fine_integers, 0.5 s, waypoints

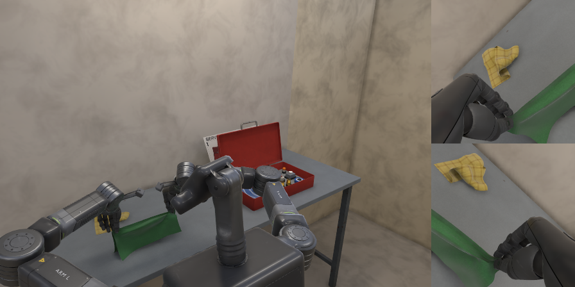R 595 -99 119, 0 0 -100, 100 9 0, 0, tips 14 42 125, 21 54 126, 4 52 126, -13 47 122, -28 49 109. L 597 127 117, -1 0 -100, -99 11 1, 0, tips 15 -38 125, 21 -51 126, 5 -49 125, -12 -47 122, -28 -49 109. Base. Camera -381 319 782, 79 -52 -34, -55 -83 -1
59457,-9883,11902,-21231,-23142,76,0,1442,4161,12528,2092,5389,12633,436,5235,12609,-1285,4723,12192,-2767,4884,10944,59730,12665,11748,20877,-23411,-121,0,1484,-3772,12507,2095,-5085,12571,494,-4910,12545,-1228,-4729,12191,-2757,-4881,10915,0,0,0

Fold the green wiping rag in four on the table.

57817,-9937,13691,-20897,-23469,118,0,1731,6689,11489,2017,3948,12030,470,4423,12216,-1284,4769,12190,-2758,4881,10944,57939,12585,13494,21027,-23377,-10,0,1770,-6292,11467,1942,-3501,11857,502,-4221,12164,-1228,-4723,12192,-2758,-4956,10919,6,-10,-1
